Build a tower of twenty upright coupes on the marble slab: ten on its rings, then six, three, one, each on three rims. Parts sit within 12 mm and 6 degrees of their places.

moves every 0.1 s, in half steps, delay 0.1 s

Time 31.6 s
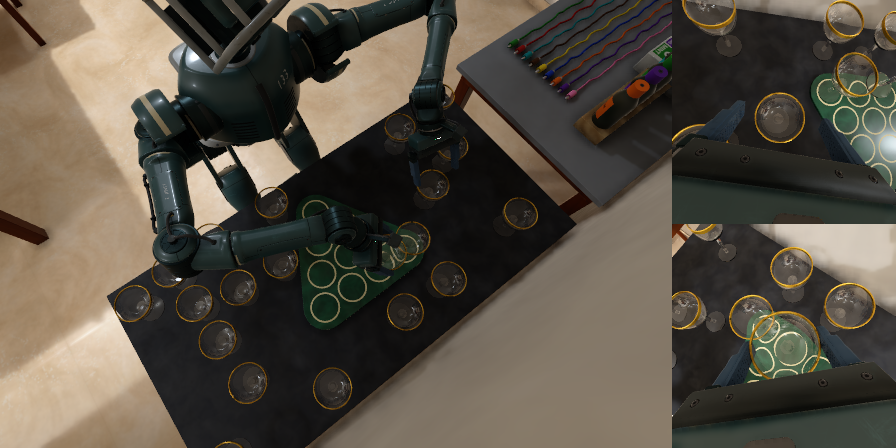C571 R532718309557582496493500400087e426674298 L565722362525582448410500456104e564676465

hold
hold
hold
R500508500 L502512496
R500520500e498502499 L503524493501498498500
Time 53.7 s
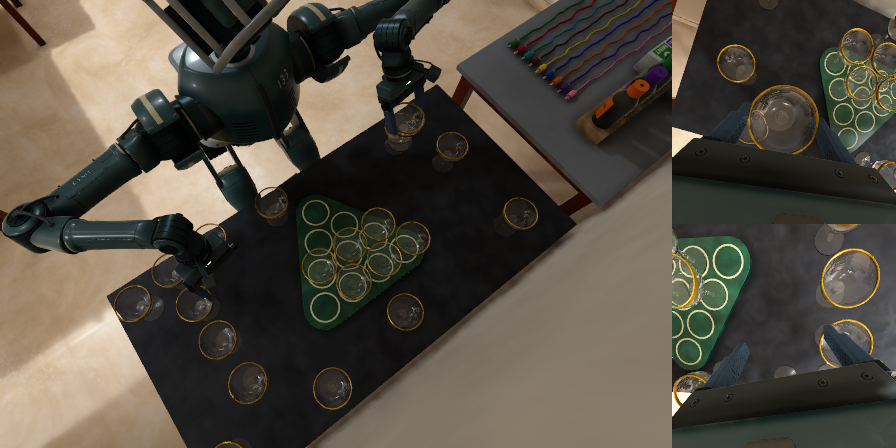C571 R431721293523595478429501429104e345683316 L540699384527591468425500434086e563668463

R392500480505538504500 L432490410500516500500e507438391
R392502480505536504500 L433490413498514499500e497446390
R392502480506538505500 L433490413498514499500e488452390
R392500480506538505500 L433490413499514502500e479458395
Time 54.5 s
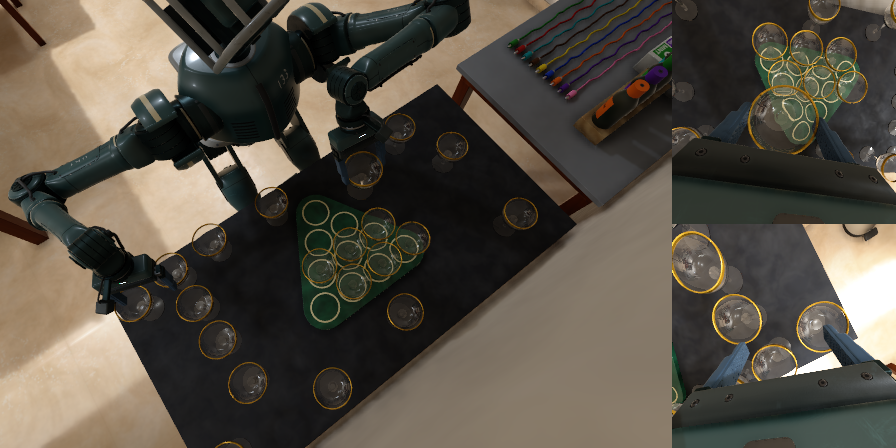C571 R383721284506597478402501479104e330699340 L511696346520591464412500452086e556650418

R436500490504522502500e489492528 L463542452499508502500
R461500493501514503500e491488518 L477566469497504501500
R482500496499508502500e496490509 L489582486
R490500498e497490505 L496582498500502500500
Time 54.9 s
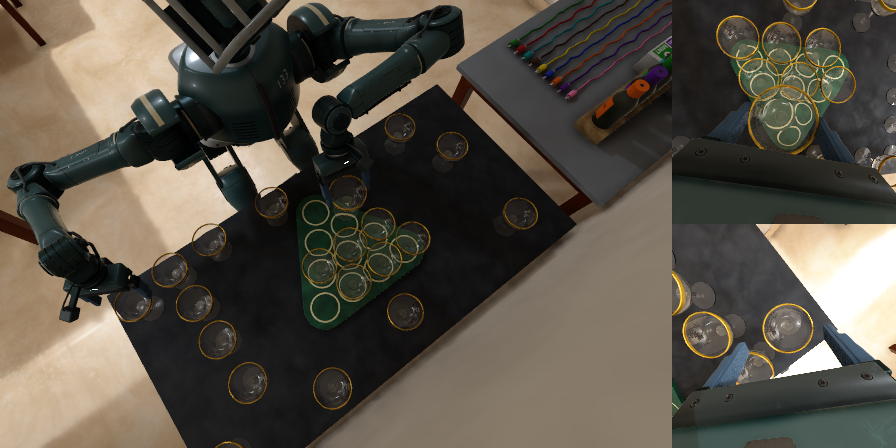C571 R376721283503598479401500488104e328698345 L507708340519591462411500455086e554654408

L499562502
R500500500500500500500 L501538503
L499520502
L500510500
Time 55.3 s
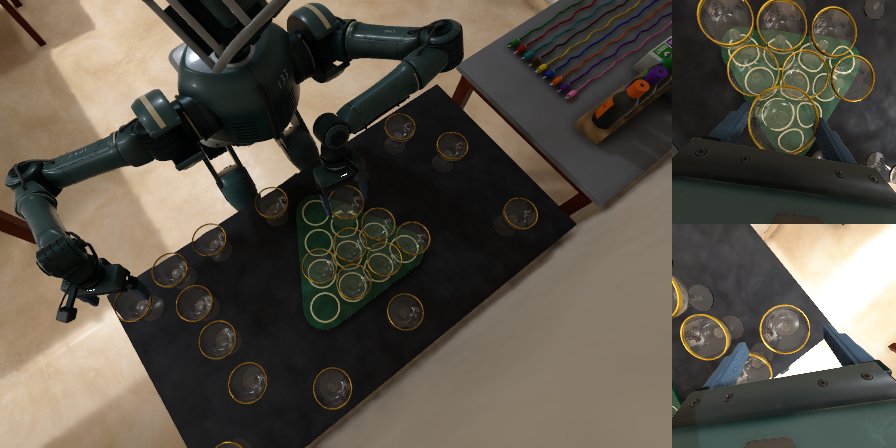C571 R376721283503598479401500488104e327697345 L507718340518591462411499455086e555658406

hold
hold
hold
R500510500 L501508503
R500524500 L500520504
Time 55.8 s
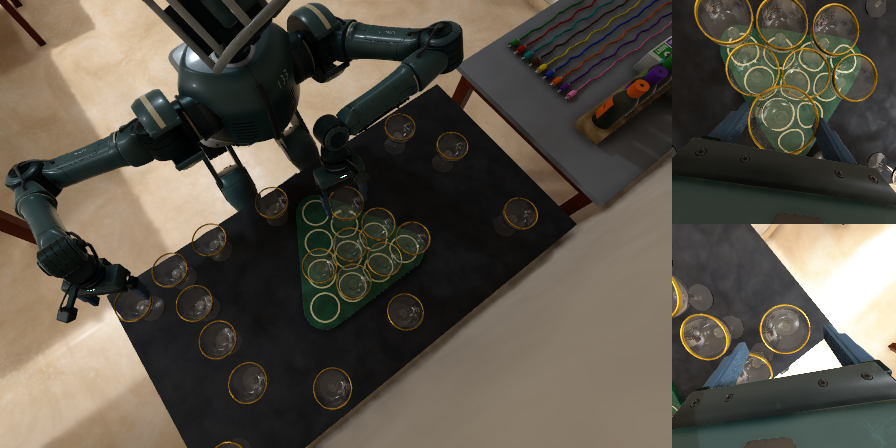C571 R376722283503598479401500488104e327697346 L507719340518591462411500455086e555659406

R500540500 L500536504501500498500
R500550500502502501500 L500546504
R500550500 L501548503
R500544500500500500500 L501542503
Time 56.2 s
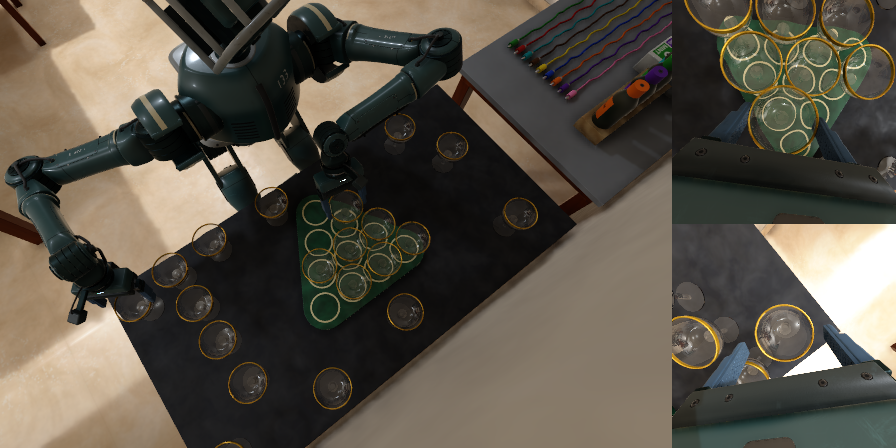C571 R376731283502598480401500489104e327697348 L507728341519591463411501455086e556663404

R500532500e498508510 L500532500498500499500e500510491
R500518500500500500478 L497524501
R500508500 L498514499
L500510500
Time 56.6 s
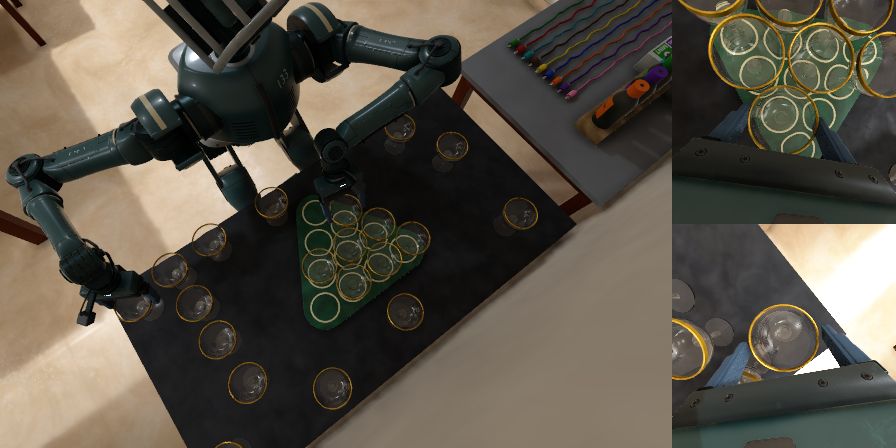C571 R376736283502598480401500489091e326697349 L507733340520590462411501455087e556665402

hold
L501506503502500501513
hold
R500496500
R500484500
R503466499 L502502501
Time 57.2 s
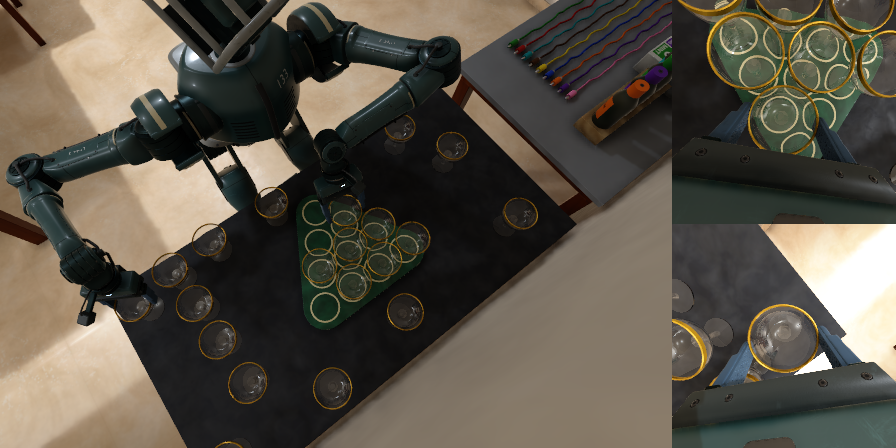C571 R376735283502598480401500489087e326697349 L507734341520590462411501455089e556665402

R503440499 L500486500
R504416500 L501470498
R507400499500498500500 L507454490498502499500
R516394499500496500500e512462457 L513444477
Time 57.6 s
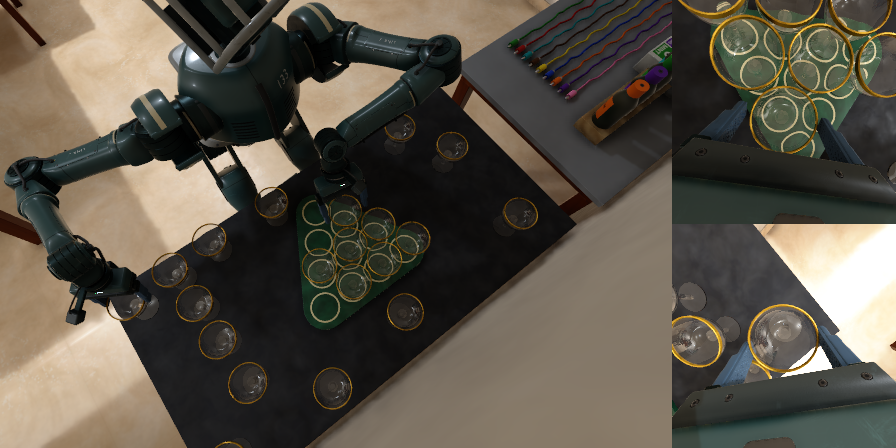C571 R376722283502598480401500489087e328695344 L507730340520590462411501455099e556663404

R533406500500492500500e513456453 L525452456496506498500
R552426502500488500500e522464444 L537468436495510497505
R575452505500482500500 L548486417495514497500
R593474509500478500500 L551496407493516497500
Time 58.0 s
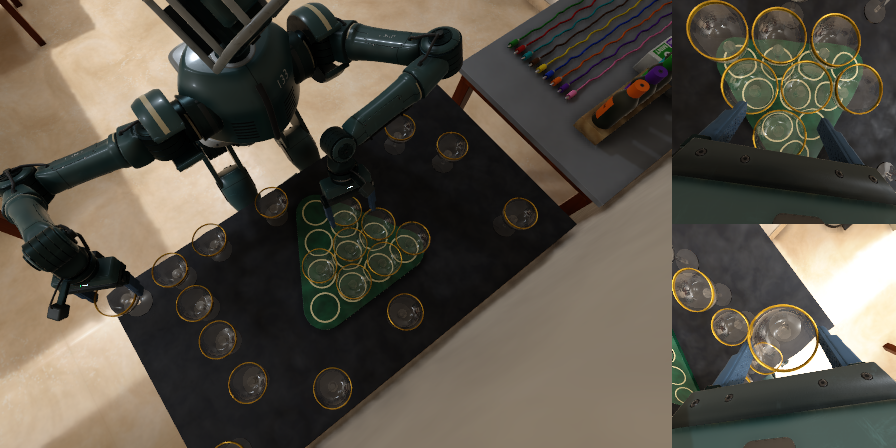C571 R384703283504598480402500482087e333688332 L513721330518589459408501460105e556662404

R607488513500474500500 L555502402492516498500e493520477
R611494517500472500500 L555504402492514498500
R613496523501472498500 L556502400490516498500
R610496525499472497500 L555504402491516496500
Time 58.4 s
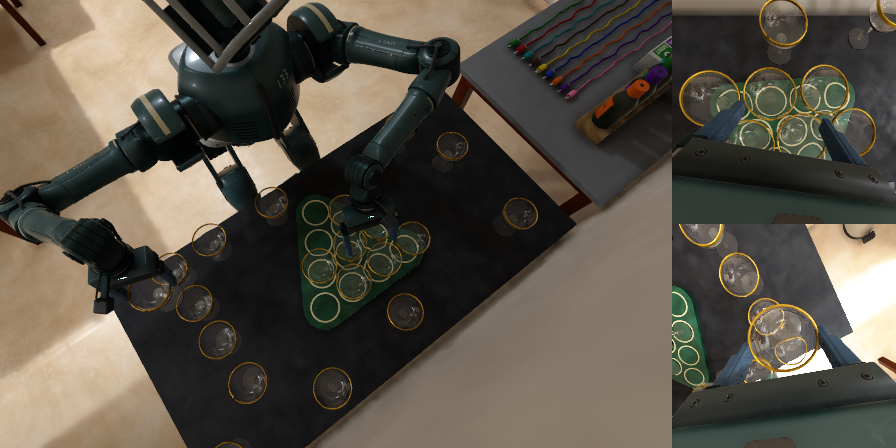C571 R407701286507598481407499463087e343684318 L524721310515587453404500471104e555667399

R610496530499470497500 L553502401490516498500
R611496532500470500500 L552502403492516498500
R608496538500472500500e580478443 L549504410492514498500
R606494541501472498500e583474451 L545502419492512498500
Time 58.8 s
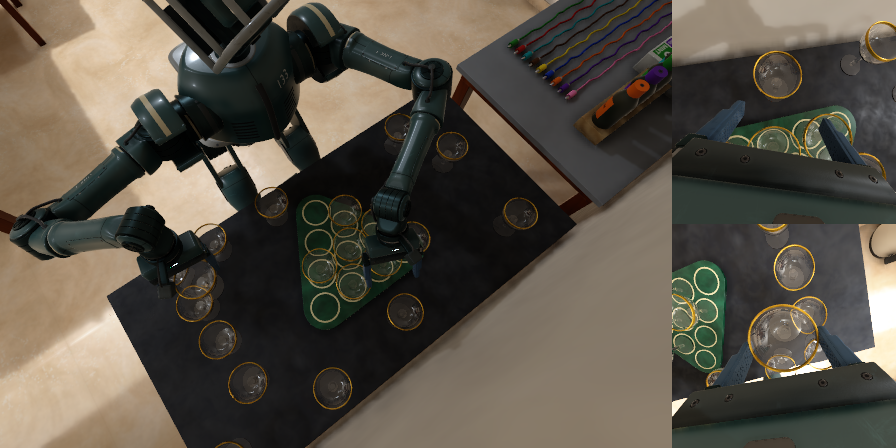C571 R430700293511598483417500444087e359680305 L536721290510584447402500482104e550674390

R606494548501470498500 L533502440494508499500
R603496549500470500500 L520502463496506498500
R601496554500472500500 L508500479
R599496558501472498500 L504500491
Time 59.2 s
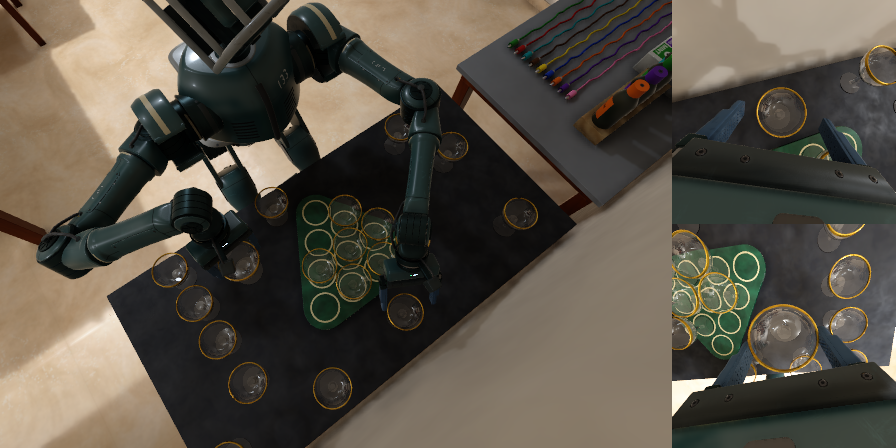C571 R452699303514598486430500428087e379675296 L542722279507582444401500488104e545678384

R597496561501472498500
R594498564499472497500e599478492
R590500567498472499500
R584506566500474500500
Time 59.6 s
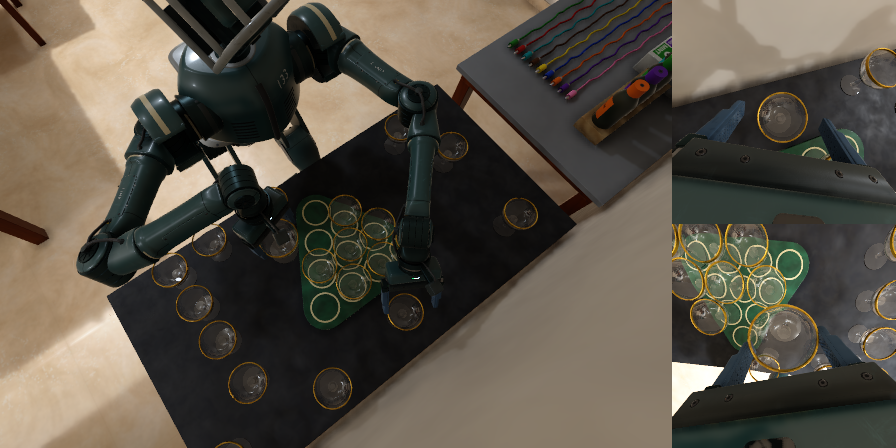C571 R472699316517598489446500416087e400671294 L542722278507582444401500488104e545678384

R568524557501478498500
R552546544501484498500
R527564526501490498500 L498500499
R512572512
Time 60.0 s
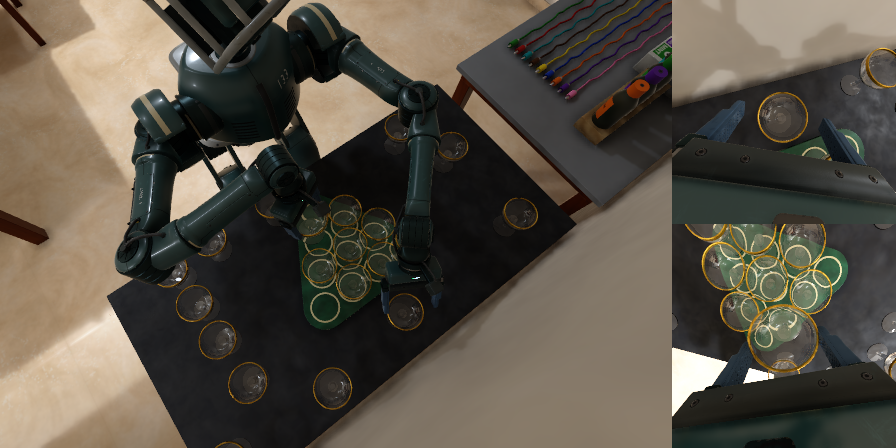C571 R485706328519598492459500409087e413674295 L542722278507582443401500488104e545678384

R503560504500498500500
R500538500
R500520500
R498510499
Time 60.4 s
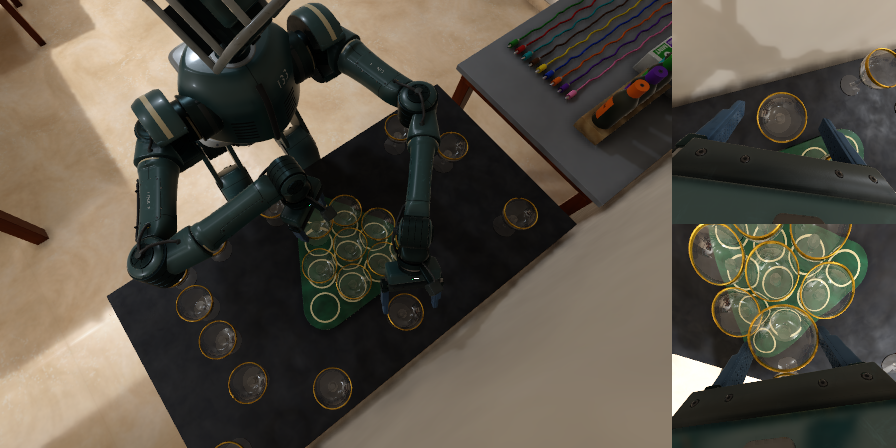C571 R486717328519598492460500408087e413679294 L542722278507582443401500488104e545678384

hold
R500500500
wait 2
R499508502 L500510496
R497520501 L498524490
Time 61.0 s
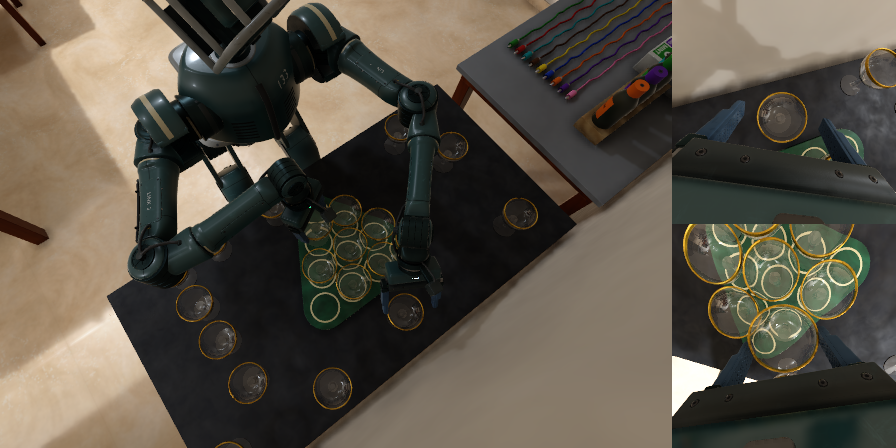C571 R486718328519598492460500408087e413680294 L542722278507582443401500488104e545678384

R497534501 L497540488497502501500
R497544501 L498548486
R499546502 L500550491
R500540500 L499542493
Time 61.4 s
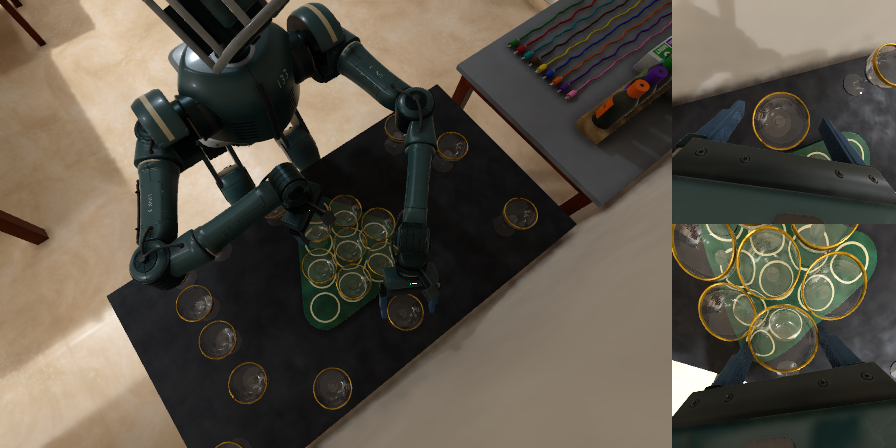C571 R485726329519598492460500408087e412684294 L542730275506582442401500489104e543684382

R499532502 L501530498
R499522502 L500518500500500500478
R500514500 L500508500
R498510499
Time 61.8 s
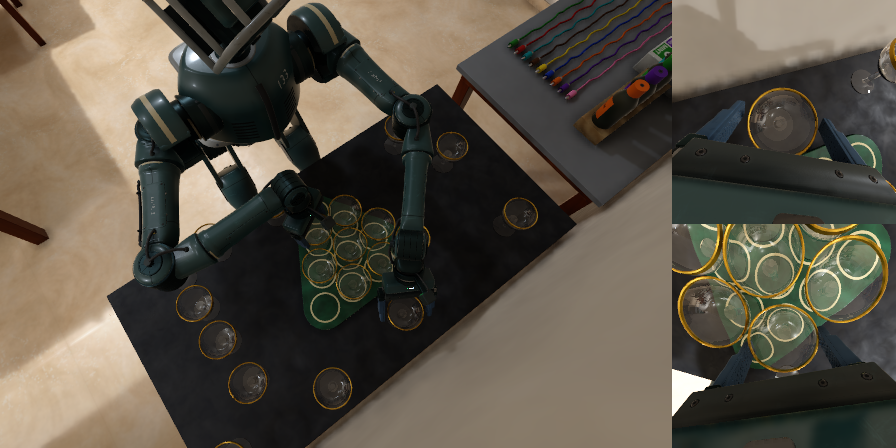C571 R485732329519598492460500408087e412687293 L542736275506582442401500489096e543686381

hold
R500502500500500500510
R500502500500500500507
R500500500
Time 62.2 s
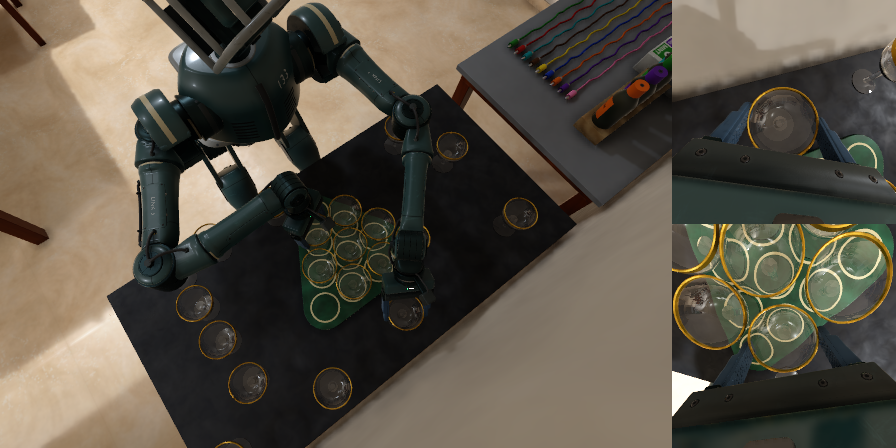C571 R485733329519598492460500408095e412688293 L542736275506582442401500489086e543686381

hold
L500496500
L500484500
R500496500 L498468499
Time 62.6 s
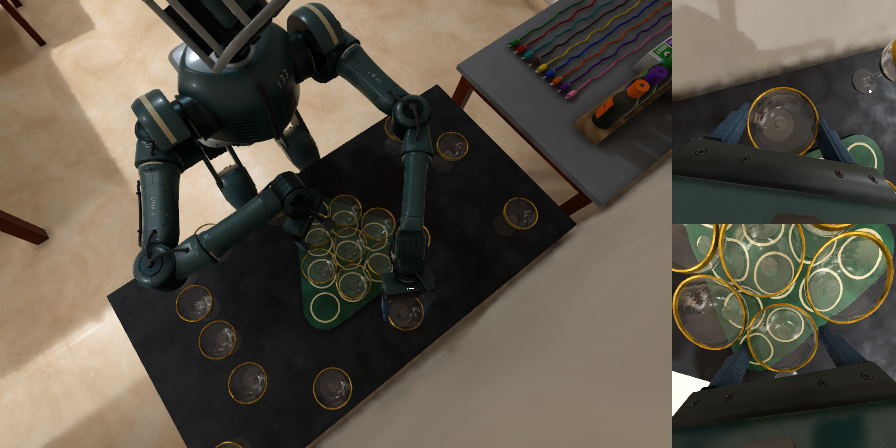C571 R485733329519598492460500408094e411688293 L542735275506582443401500489085e543685381

R500486500 L496446500
R496472498 L490426502
R485462489 L481410502500504500500
R471458477e460472496 L471406504500506500500
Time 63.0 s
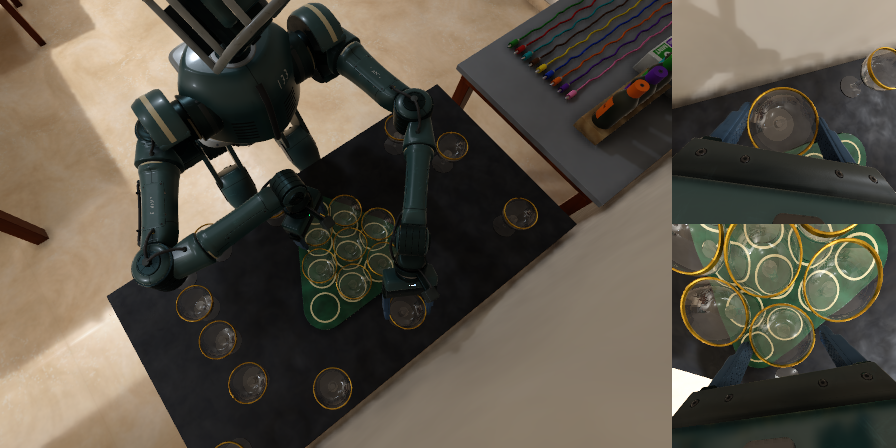C571 R484728328519598492460500408094e410685293 L540721275506582442401500490085e542678382

R450466461e429478495 L459406503500508500500
R431476450498500499510e410496499 L450410503500510500500
R416488445e389504505 L438424506500512500500
R408496446 L428440508500514500500
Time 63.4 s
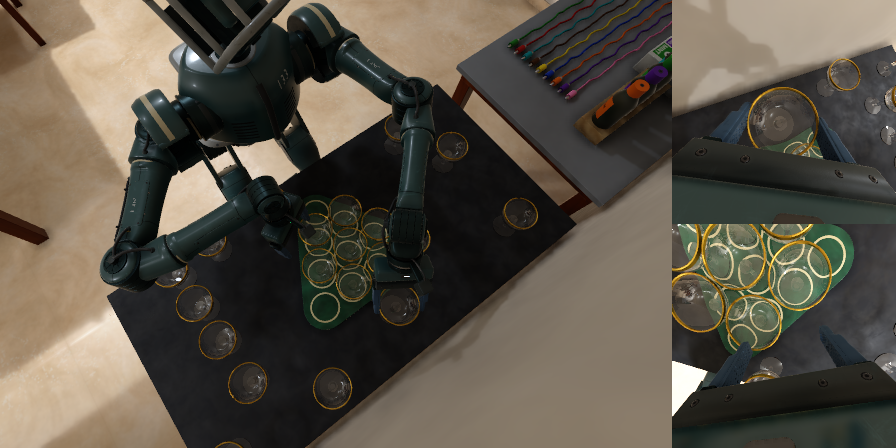C571 R468722316520598491460500408104e392683293 L527701276501582442400500498085e540669381

R405498448501500498500 L414460508500518500500
R401500451 L404472508500520500500
R398500458498500499500 L396484509500520500500
R397498465498500499500 L396488509500520500500
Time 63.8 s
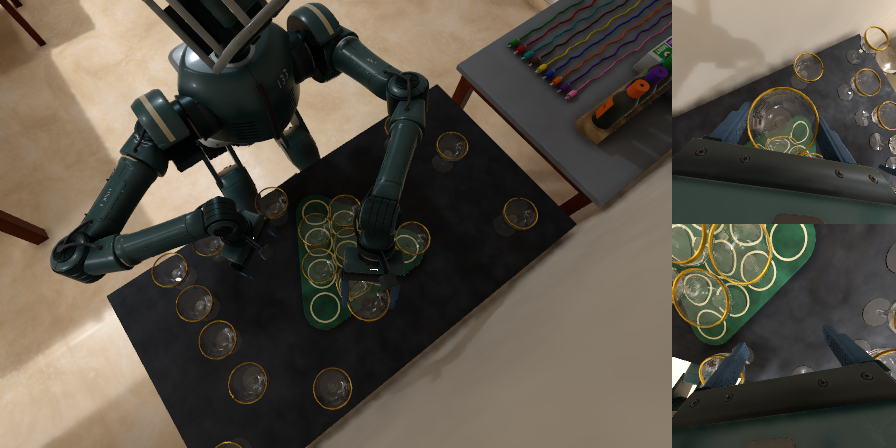C571 R450722308521597491460500408104e366685301 L510696277494582443401500510085e536665380

R394498472 L405500508500520500500
R391500477 L421516509500516500500
R390500484500500500500 L446544506500512500500e494512493
R391498488 L468568503e503524495
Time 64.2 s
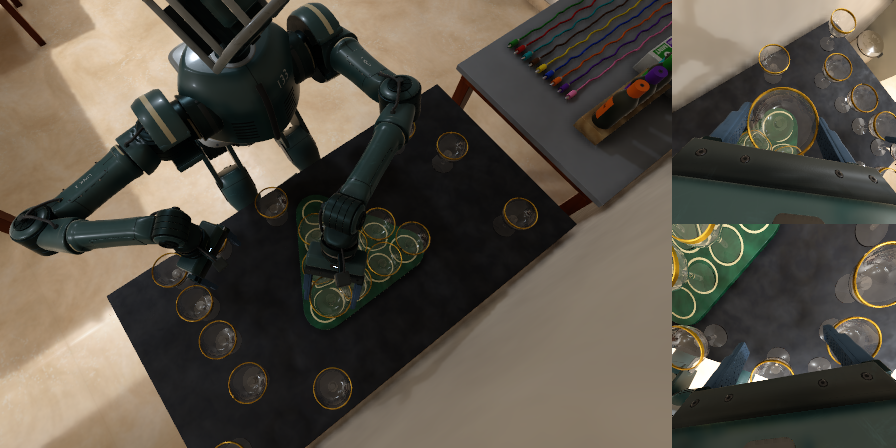C571 R428722302522597491461500408104e343686318 L493700279488582444402500522085e532666377

R392498495498502499500 L486580502499502502500e511532496
R392498500e430506615 L495580502
R398498505500500500500 L501560503
R411500506501500498500 L502538501
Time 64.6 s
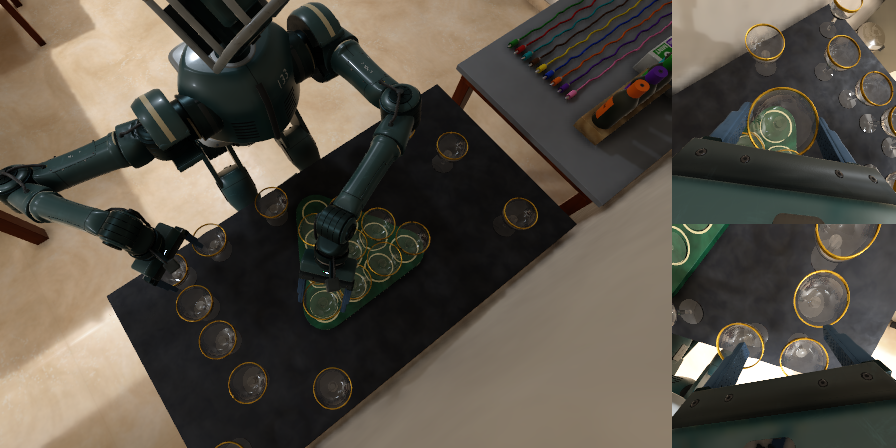C571 R406722302524597490460500408104e328686342 L491716279487581444403500523085e534672376

R435500507 L503518499
R460500505 L500508500
R481500502
R490500502
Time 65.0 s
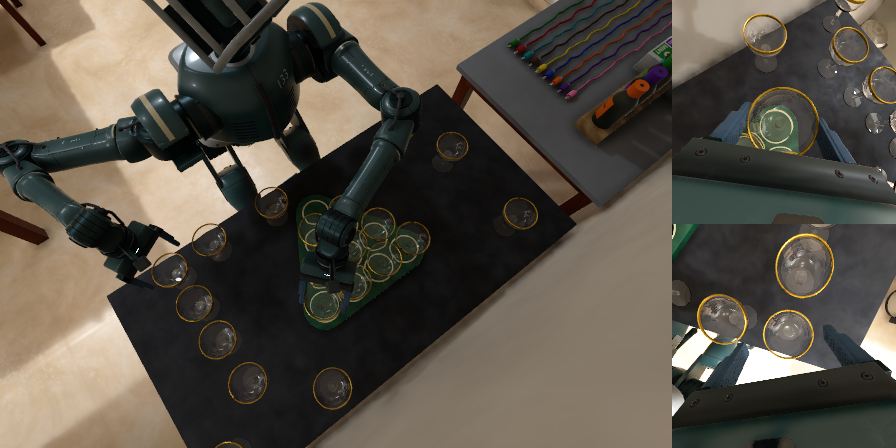C571 R396722303524596490460500408104e325687353 L492718279487581444403500523085e534674376

R496500500
hold
hold
hold
R501510498 L500510500
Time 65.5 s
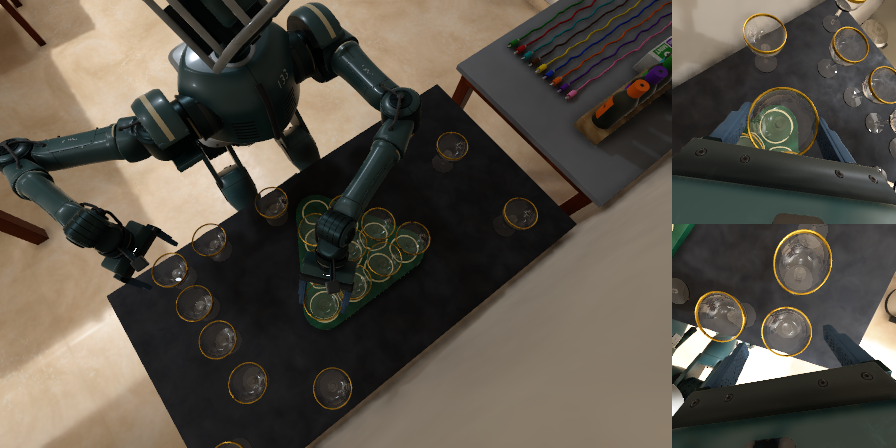C571 R395722303524597490460500408104e325687353 L492718279487582444403500523085e534674376

R503524499 L499522502501502498500
R503542499499498502500 L499536502
R504552497 L499544502
R501550498e498502504 L499546502
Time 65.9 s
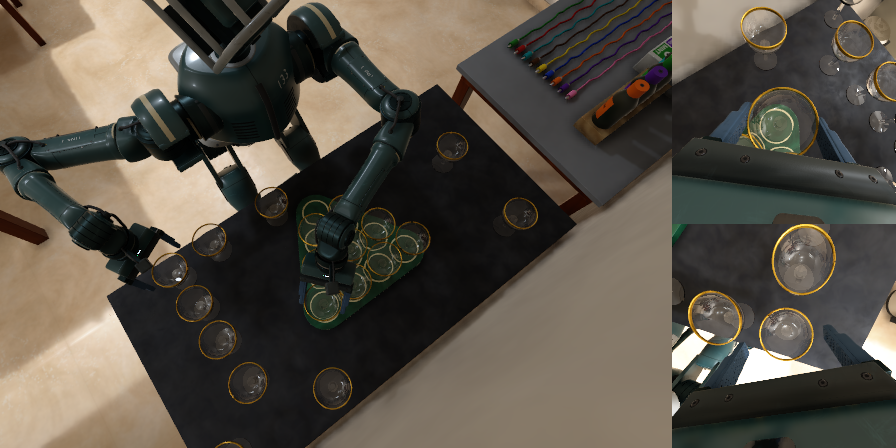C571 R396728303523597490461500408104e324686354 L491724279487582444403501524085e535677376

R500544500 L499542502
R500530500 L500532500
R500518500500500500478 L500522500
R500508500 L500514500
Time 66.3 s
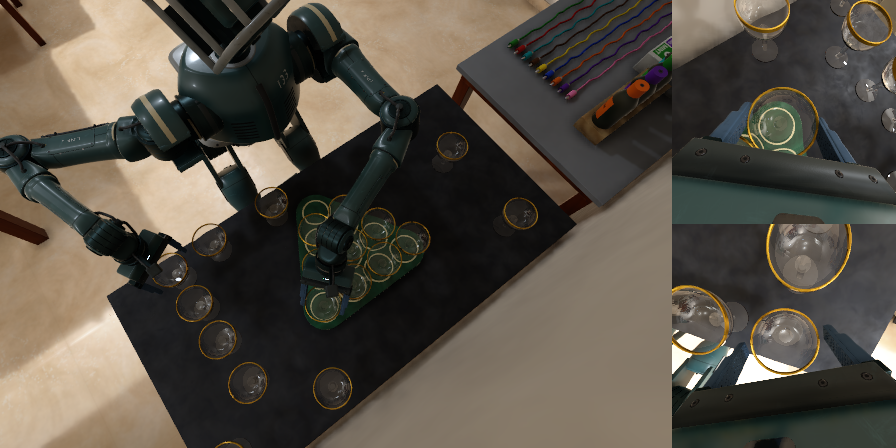C571 R396736302523597490461500408104e324686355 L491732279487582444403501524085e535680375

L500510500
L500504500
L499504502502500501514
L500502500
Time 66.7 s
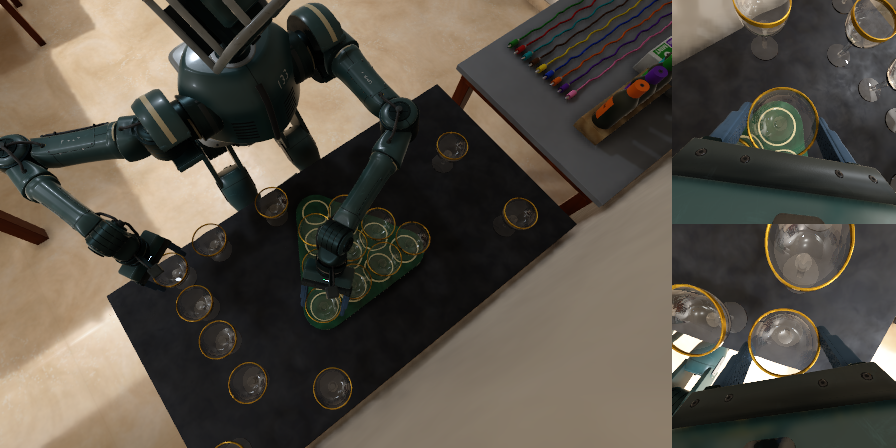C571 R396737302523597490461500408087e324686355 L491734279487582444403500524086e535681375

R500496500
R500484500 L500498500
R501466498 L500496500
R503442499 L500484500
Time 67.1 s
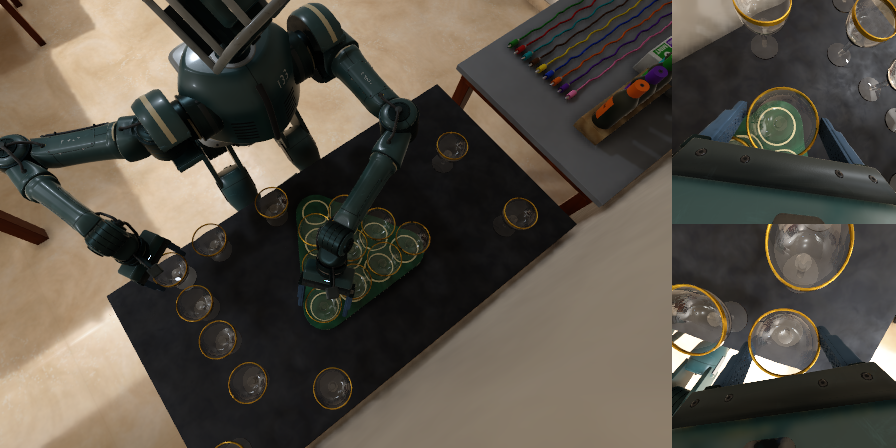C571 R396733302523597490461500408087e324686354 L491734279486582445403500524099e535681375

R506418501500502500500 L502470501
R511402505e509508462 L511454505500498500500
R518396509500502500500e514506447 L524446511500494500500
R531404515500504500500 L548452520500490500500
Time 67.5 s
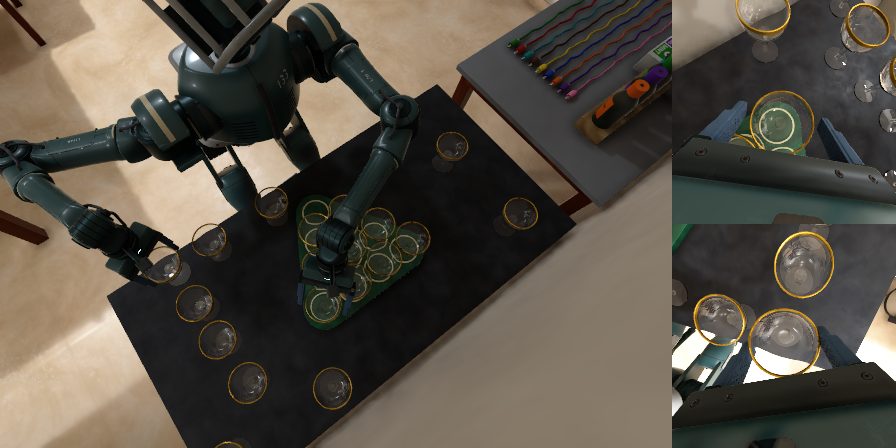C571 R397717303523597489460500408087e326687348 L493727280487582444403500523099e536676377

R547420522500504500500 L567468532500488500505
R566444533500506500500 L588484539500484500500
R580464542501508498500 L599494544500482500500
R591480547501510498500 L604500547500480500500
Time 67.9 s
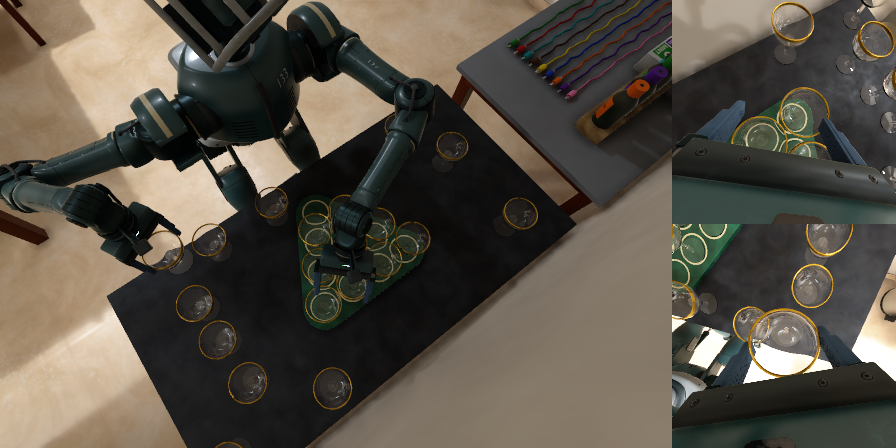C571 R408702309523597488456499410087e334685331 L508720287493582443401500513104e547673387

R598488551500512500500 L603502549500480500500
R599492553500512500500 L602502546501480498500e543492563
R599492553501512498500 L604502547501480498500e539492563
R597490552501510498500 L601502548502480501500
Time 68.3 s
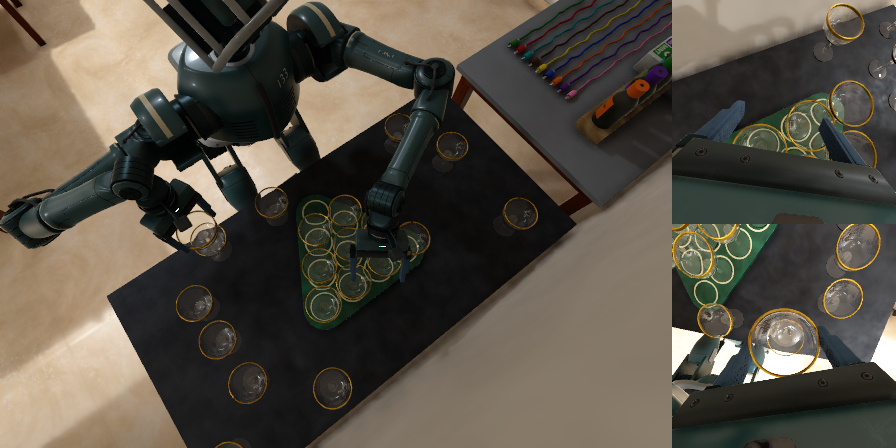C571 R430700321522597486448499414087e355681307 L532721298503582443400501496104e557672400

R599490553500510500500e641454427 L603500549500482500500
R601492554500512500500e644446448 L604502547500482500500
R600492551501512498500e632436474 L604502547500480500500
R599492553501510498500e629436490 L603502549502480501500
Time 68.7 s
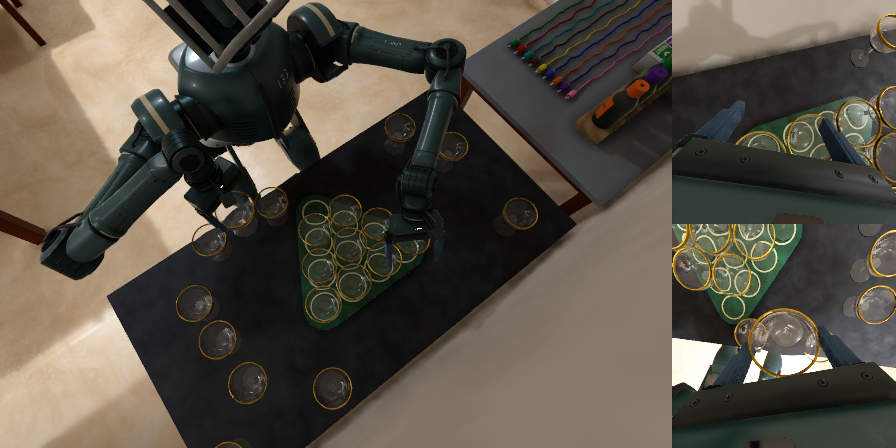C571 R448698331520597485442499418087e385670296 L551721307509582443401500485104e563673413

R599490553501510498500 L603500549500480500500
R599490553500512500500 L604502547500480500500
R600492551501512498500 L604502547501480498500
R592502548499510497500 L603500549501480498500
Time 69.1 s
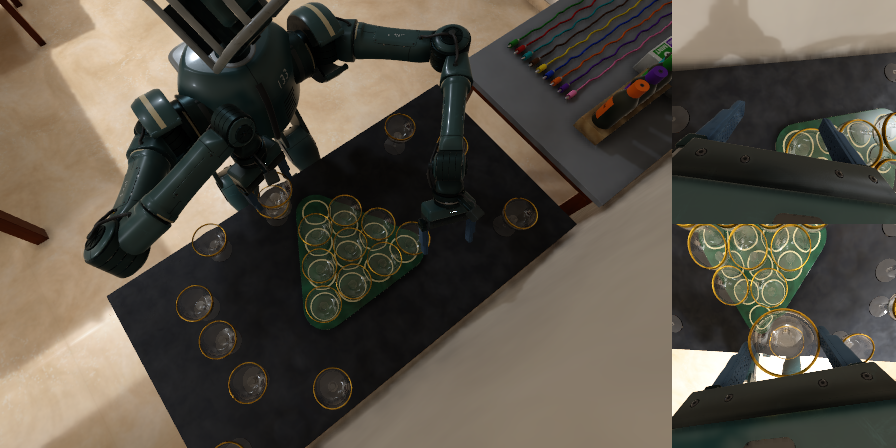C571 R469696342519597483436499423087e412660298 L572721317517582445405500470104e567675424

R580516542499508497500 L603500549500480500500
R557540529500506500500 L603502549500480500500e505502536
R535564519 L601502548501480498500
R516580508 L602498546501480498500
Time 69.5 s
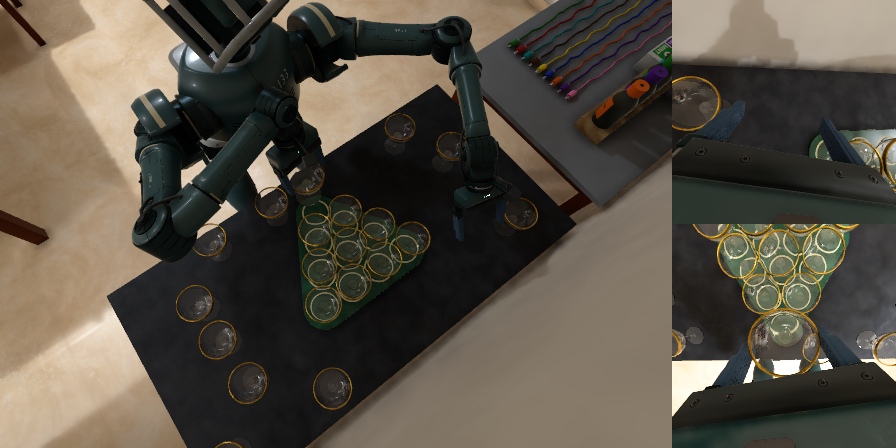C571 R484702350518597482432499427087e427660303 L594722328525582448410500457104e568676431

R505582504501500498500 L602500546500480500500
R497564501 L598502546500482500500
R497540501 L584502542500484500500
R498520499 L560500528501488498500
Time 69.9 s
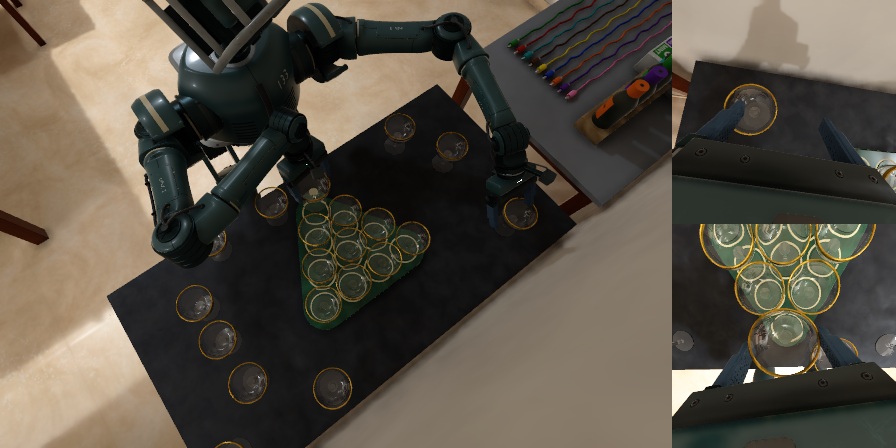C571 R485717351519597482431500427087e429667301 L615722337531582452416500445104e568678433

R500510500 L536500517501492498500
L516500508
R500500500 L509500504500498500500
hold
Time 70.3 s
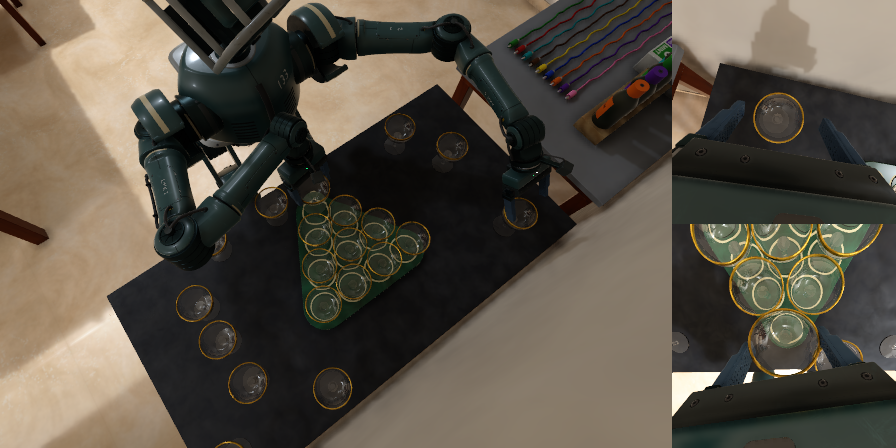C571 R485719351519597482431500427087e429668301 L622722341534582454419500441104e568678433

hold
hold
hold
R499508502 L502510496
R497520501 L503524493
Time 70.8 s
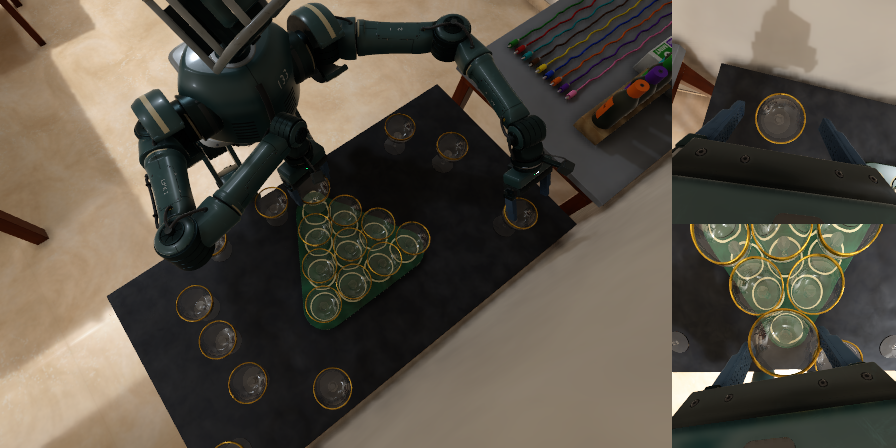C571 R485720351519597482431500427087e429668301 L622722341534582454419500441104e568679433

R497534501 L506540492500498500500
R498542499e504518497 L506548492
R499544502e505516498 L503550495
R499540502 L502542496
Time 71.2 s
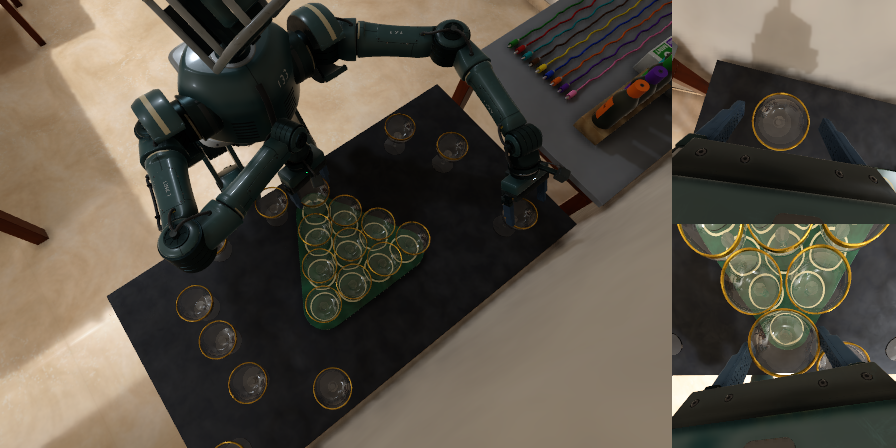C571 R485727351519597482431500427087e430672300 L623730339534582454420500440104e568682430

R499532502 L501530498
R500522500 L500518500498500499478
R500514500 L500508500
R498508499
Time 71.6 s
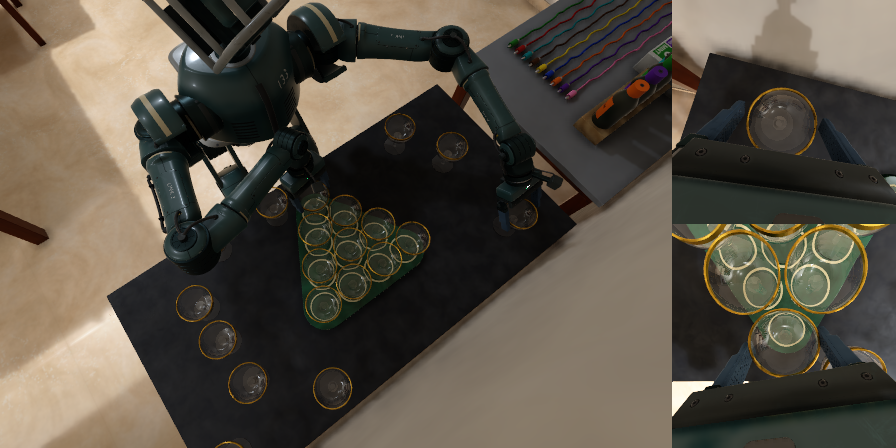C571 R485733351519597482431500427087e431675300 L623736339535582454420500440095e569684430

R498504499
R500502500500500500512
R500502500
hold
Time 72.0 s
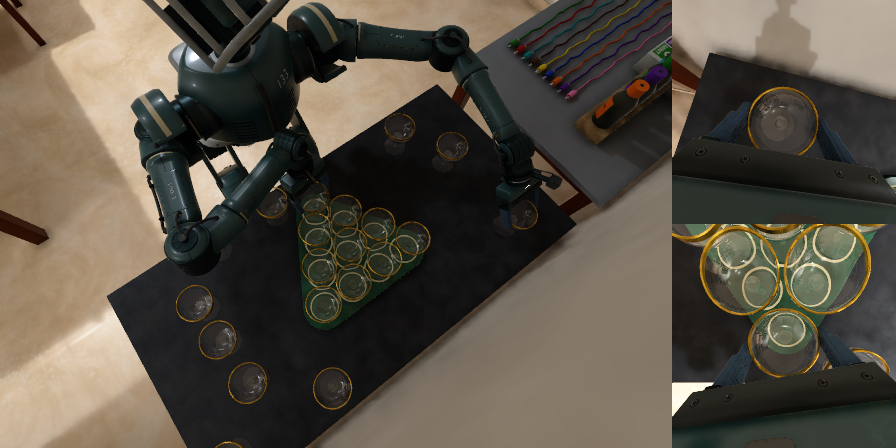C571 R485734351519597482431500427098e431675300 L623736339535581454420500440088e569684430

L500498500
L500496500
R500498500 L500486500
R500496500 L498468499
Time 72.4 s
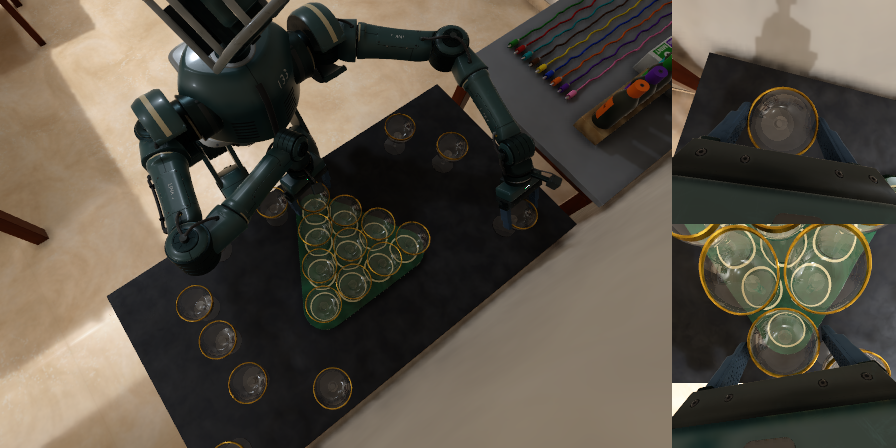C571 R485734351519597482431500427099e431675300 L623735339535582454420500440088e569684430

R500484500 L492446498500502500500
R501470498 L482432496
R502452492 L462428491500506500500e498464510
R502440481498500499500 L441434485500510500500
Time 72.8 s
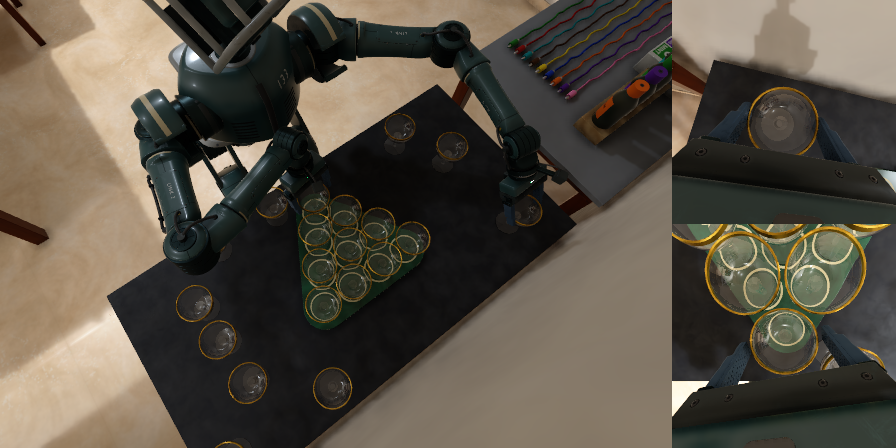C571 R485729351519597482431500427099e430672300 L620724338534582453419500441088e568678432

R504446460497500496500 L420444482500514500500
R506460436495500496505 L408450479500516500500
R509480411495500496500 L402454478500516500500
R511494397494500493500 L402454478499518502500
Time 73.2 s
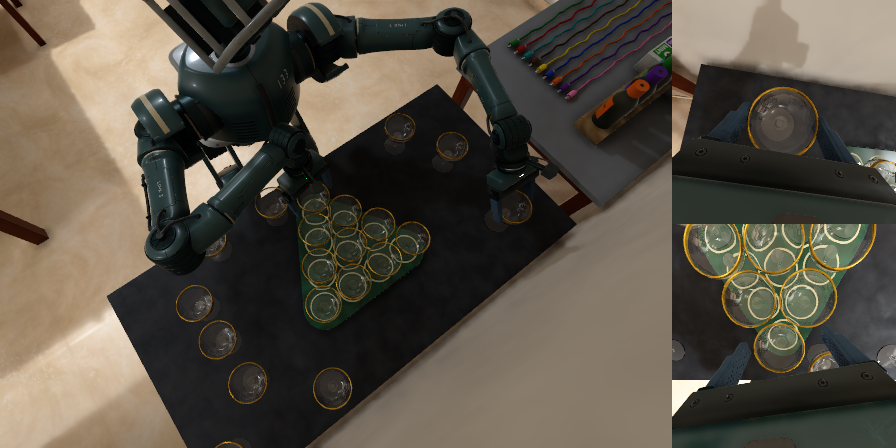C571 R486719341521596480431500427104e420670297 L604713334530582450414501450088e568673434

R510502390493500492500 L402454478499518502500
R510504390492500494500 L402454478499518502500e494472490
R511504388492500494500 L402454478500516500500
R511504388493500492500 L402456478500516500500
